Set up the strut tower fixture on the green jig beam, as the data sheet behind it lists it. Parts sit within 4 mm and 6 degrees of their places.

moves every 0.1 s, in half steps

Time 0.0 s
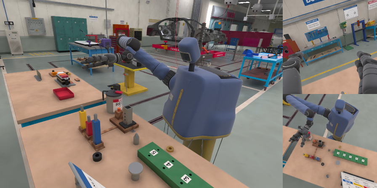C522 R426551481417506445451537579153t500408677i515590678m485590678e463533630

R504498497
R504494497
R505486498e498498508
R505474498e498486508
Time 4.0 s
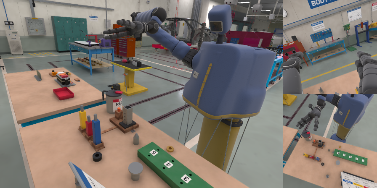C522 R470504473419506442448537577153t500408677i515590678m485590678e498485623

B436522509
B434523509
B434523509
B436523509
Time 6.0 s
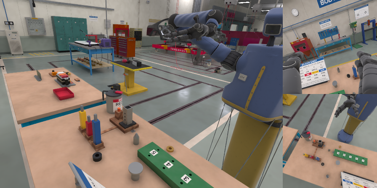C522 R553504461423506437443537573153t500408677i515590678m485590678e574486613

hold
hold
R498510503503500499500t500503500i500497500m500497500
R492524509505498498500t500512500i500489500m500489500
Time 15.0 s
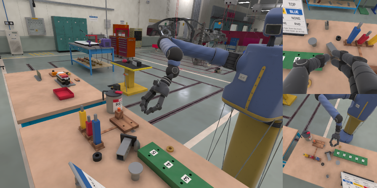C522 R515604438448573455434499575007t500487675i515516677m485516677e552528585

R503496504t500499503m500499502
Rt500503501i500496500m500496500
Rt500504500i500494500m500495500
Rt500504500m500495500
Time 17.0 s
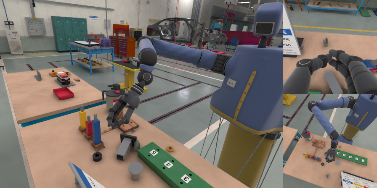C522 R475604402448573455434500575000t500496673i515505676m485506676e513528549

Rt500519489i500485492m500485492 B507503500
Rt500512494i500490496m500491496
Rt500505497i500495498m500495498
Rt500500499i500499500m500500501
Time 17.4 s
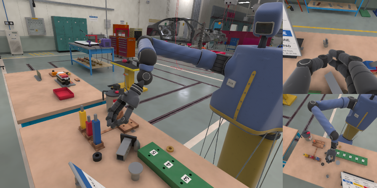C522 R475603402448573455434500575000t500496673i515505676m485506676e512528548

Rt500495501i500503501m500504501
Ri500504501m500504501
Rt500497501i500503501
Rt500501500i500499500m500499500
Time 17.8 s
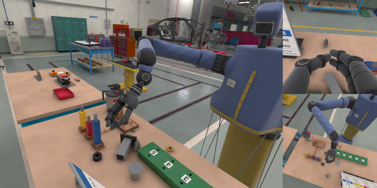C522 R474604401448573455434500575000t500492674i515508677m485509677e512528547

Rt500513494i500489495m500489495
Rt500524487i500481490m500481490
Rt500524485i500480489m500480489
R503500499500504500500t500511492i500491495m500492495
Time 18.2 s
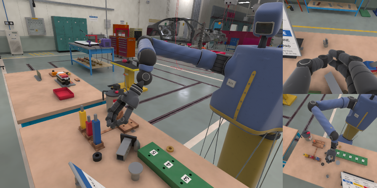C522 R474604401448573455435500576000t500498672i515505676m485505675e512528547

R504502500498510499500t500482502i500517502m500517502
R508504502497516496500t500461504i500536503m500536503
R510506503497522496500t500455505m500533504
R510508506497530494500i500530501m500529501
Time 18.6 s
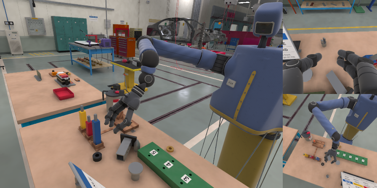C522 R475605402445573460443503582046t500465676i515533679m485533678e512528544

R510512506497536494500t500486500i500515500m500515500
R510512506497538494500e502486444
R510512506497538494500m500502500e508462440
R512510507497536494500i500500499e517436436
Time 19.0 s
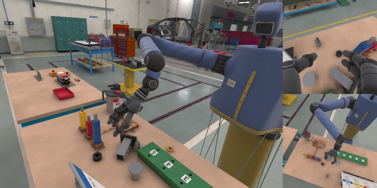C522 R477609404440576474471510595074t500451676i515547679m485547678e513523532

R512510507497536494500t500501500e523428430
R510512506498538492500e527430428
R510512506498538492500i500499500e530436427
R509512508498538492500e532440431
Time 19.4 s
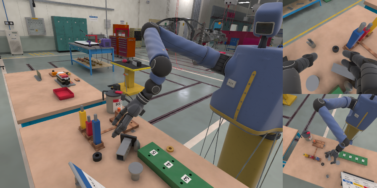C522 R478613406439578489499514599073t500452676i515546678m485547678e519507517

R508512507497536494500e534446432
R508512507495536493500e533454434
R510512506496538491500e520484445
R509510505498538492500e516494447
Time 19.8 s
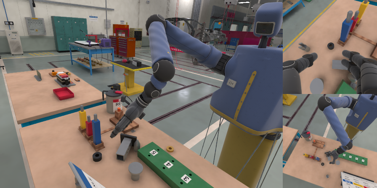C522 R479616408442581500524517596072t500452676i515546678m485547678e525497504

R508514507497536494500e518494448
R506512506497536494500e514500455
R509514505496536491500e517498454
R508514507495536493500e517496454
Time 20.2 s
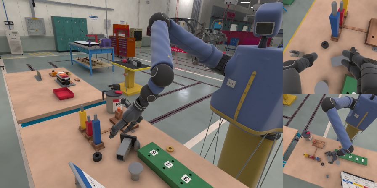C522 R480620410449585513550517585072t500452676i515546678m485547678e529495494

R508512507497536494500e519494453
R507512504497536494500e512508459
R505514503495536493500e507514467
R504514505495536493500e510510466
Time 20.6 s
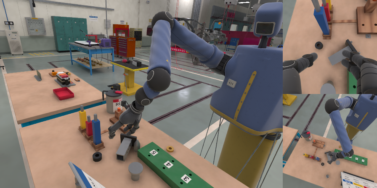C522 R481624412460589524575516564072t500452676i515546678m485547678e533494486

R503512506495536493500e504516472
R506514506495536493500
R504516505495536493500
R503516506497536494500e497526477
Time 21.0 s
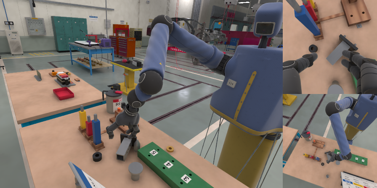C522 R482628414473592529591514540072t500452676i515546678m485547678e532499482

R504516505497536494500e504516472
R505514503495536493500e495526484
R504514505495536493500e485540494
R502516505495536493500e492530489
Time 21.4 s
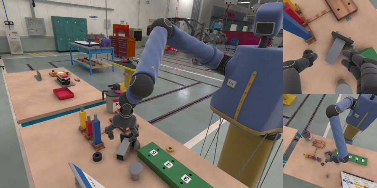C522 R483632415487594532599509513072t500452676i515546678m485547678e531503480

R502516505495536493500e496522486
R503514506495536493500e490528494
R504514505495534493500
R503514504497530494500
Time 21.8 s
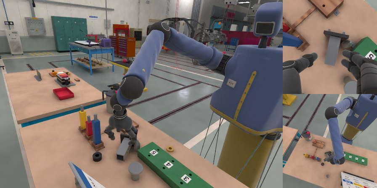C522 R483635416500595530599504489072t500452676i515546678m485547678e529507480

R503512504497524494500
R503508502497518496500
R503504502498512499500e499510493
R504498500500506500500
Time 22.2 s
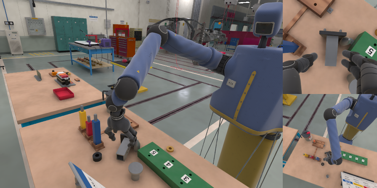C522 R483638417507596528596500474072t500452676i515546678m485547678e527510482

R504496500500502500500
hold
hold
hold
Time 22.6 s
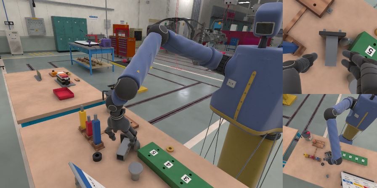C522 R483638417508596528596500473072t500452676i515546678m485547678e527510482

hold
R504498497
R505498496
hold
hold
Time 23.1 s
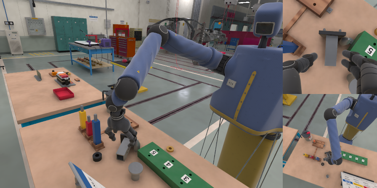C522 R483638417507596528596500473072t500452676i515546678m485547678e527510482

hold
R503510502505500498500t500505501i500495500m500495500
R507524504511500497500
R511538504516500495500t500505500i500495500m500495500e525536422
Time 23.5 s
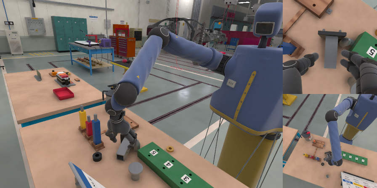C522 R483642418509594533596500473064t500456677i515542678m485543678e528513477

R509546508519500495500t500503499m500497499e534542407
R509550512515498497500t500512497i500491498m500490498e521548434
R511550518t500504499i500497499m500497499e501544470
R510540519502500501500t500499501i500501501m500500501
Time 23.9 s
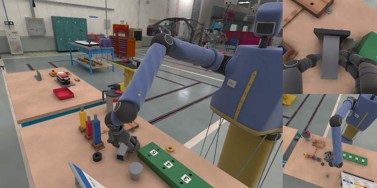C522 R485653421511590541596500474051t500463675i515536677m485537677e532520466

R507524516i500504501m500503501
R505510507500500500500
Ri500501500
hold
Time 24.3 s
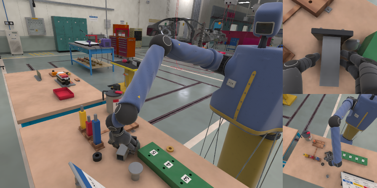C522 R485656422512590541596500474058t500459677i515540678m485539678e531522467

hold
Rt500504500i500496500m500496500
R502496501t500505500i500495500m500495500
Rt500505500i500495500m500495500
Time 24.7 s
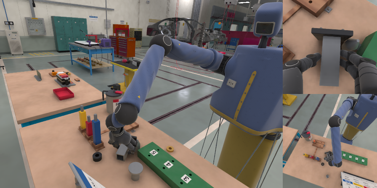C522 R485656422511590541596500474052t500462677i515537678m485536678e531522467

Rt500505500i500495500m500495500
R503498499t500505500i500495500m500495500
Rt500505500i500499500m500500499
Rt500502500i500501500m500501500
Rt500512497i500491498m500491498
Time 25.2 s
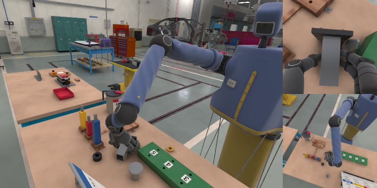C522 R485656422511590541596500474044t500467677i515534678m485534678e531522467

Rt500523492i500481495m500480495
Rt500531487i500473492m500473492
hold
Rt500531487i500474491m500474491
hold
Rm500474492
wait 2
R503494499
R502492501497500501500
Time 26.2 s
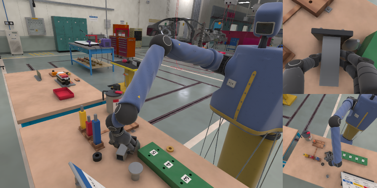C522 R485656422511591541596500474039t500470676i515532678m485532678e531522467

R502490501
R501488503497500501500
R500488500495500502500
R497486501495500502500
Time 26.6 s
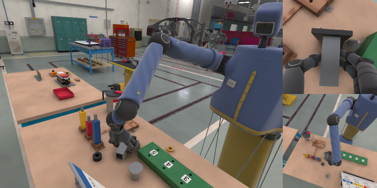C522 R484654422510592538596501473039t500470676i515532678m485532678e529520471

R496484503495500502500
R497480501490500501500
R496474503487500502500
R494468506484498505500
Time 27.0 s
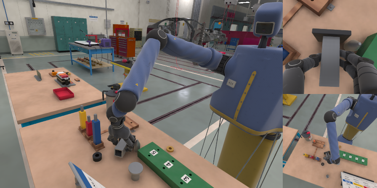C522 R483651423508595530596500474039t500470676i515532678m485532678e526516480

R495456504478500506500
R498452503476500505500e472484594
R500454504476500505500e470500598
R501460503478500506500
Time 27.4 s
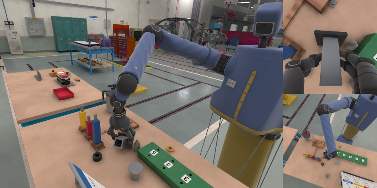C522 R482644423504599514597500474039t500470676i515531678m485532678e520510502

R502464501481500505500
R505468498485500503500
R505474498490500501500
R503480499495500502500
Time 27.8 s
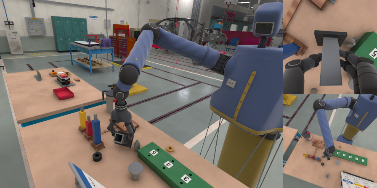C522 R482638423500600501597500474039t500470676i515531678m485532678e518508516

hold
R503490499
hold
hold
R502484501496500500500
